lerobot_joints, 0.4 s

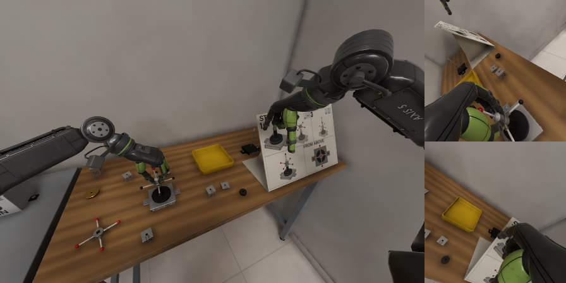R joints 114 72 -71 121 -90 97 -131, 395 -297 1124, 0 0 -100, 100 0 0, 72, tips 15 -12 123, 15 105 124, 6 44 74, -10 41 67, -22 39 59. L joints 93 36 -85 89 116 -68 -42, 484 67 963, 0 0 -100, 2 100 0, 10, tips 15 -34 123, 24 -59 124, 6 -59 125, -10 -40 63, -21 -39 57. Torso joints 355. Base. Camera 108 -25 1342, 80 -22 -56, -27 -96 0
{"right_j1.pos": 113.9, "right_j2.pos": 71.8, "right_j3.pos": -71.4, "right_j4.pos": 120.9, "right_j5.pos": -90.3, "right_j6.pos": 97.3, "right_j7.pos": -131.5, "right_grip.pos": 75, "right_thumb_x.pos": 15.1, "right_thumb_y.pos": -12.3, "right_thumb_z.pos": 123.0, "right_index_x.pos": 15.1, "right_index_y.pos": 105.4, "right_index_z.pos": 123.7, "right_middle_x.pos": 6.2, "right_middle_y.pos": 43.7, "right_middle_z.pos": 74.3, "right_ring_x.pos": -9.8, "right_ring_y.pos": 40.6, "right_ring_z.pos": 66.7, "right_little_x.pos": -21.6, "right_little_y.pos": 38.8, "right_little_z.pos": 59.4, "left_j1.pos": 92.8, "left_j2.pos": 36.4, "left_j3.pos": -85.4, "left_j4.pos": 89.0, "left_j5.pos": 115.8, "left_j6.pos": -67.5, "left_j7.pos": -41.7, "left_grip.pos": 10, "left_thumb_x.pos": 15.3, "left_thumb_y.pos": -34.2, "left_thumb_z.pos": 123.1, "left_index_x.pos": 23.8, "left_index_y.pos": -59.1, "left_index_z.pos": 124.4, "left_middle_x.pos": 6.0, "left_middle_y.pos": -59.2, "left_middle_z.pos": 124.6, "left_ring_x.pos": -9.8, "left_ring_y.pos": -40.1, "left_ring_z.pos": 63.1, "left_little_x.pos": -21.2, "left_little_y.pos": -39.5, "left_little_z.pos": 56.9, "t1.pos": 354.6, "forward.pos": 0.0, "left.pos": 0.0, "turn_left.pos": 0.0}

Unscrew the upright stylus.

{"right_j1.pos": 114.1, "right_j2.pos": 71.6, "right_j3.pos": -71.3, "right_j4.pos": 120.7, "right_j5.pos": -90.2, "right_j6.pos": 97.5, "right_j7.pos": -131.5, "right_grip.pos": 75, "right_thumb_x.pos": 14.9, "right_thumb_y.pos": -12.0, "right_thumb_z.pos": 123.1, "right_index_x.pos": 15.0, "right_index_y.pos": 105.7, "right_index_z.pos": 124.2, "right_middle_x.pos": 6.1, "right_middle_y.pos": 44.0, "right_middle_z.pos": 74.3, "right_ring_x.pos": -9.8, "right_ring_y.pos": 40.6, "right_ring_z.pos": 66.5, "right_little_x.pos": -21.5, "right_little_y.pos": 38.8, "right_little_z.pos": 59.4, "left_j1.pos": 103.1, "left_j2.pos": 41.4, "left_j3.pos": -97.6, "left_j4.pos": 106.4, "left_j5.pos": 91.3, "left_j6.pos": -52.3, "left_j7.pos": 14.1, "left_grip.pos": 0, "left_thumb_x.pos": 17.7, "left_thumb_y.pos": -56.5, "left_thumb_z.pos": 114.8, "left_index_x.pos": 21.5, "left_index_y.pos": -47.8, "left_index_z.pos": 120.7, "left_middle_x.pos": 5.1, "left_middle_y.pos": -47.3, "left_middle_z.pos": 119.5, "left_ring_x.pos": -9.8, "left_ring_y.pos": -40.1, "left_ring_z.pos": 59.1, "left_little_x.pos": -20.4, "left_little_y.pos": -40.1, "left_little_z.pos": 54.2, "t1.pos": 353.0, "forward.pos": 0.0, "left.pos": -0.1, "turn_left.pos": 0.0}
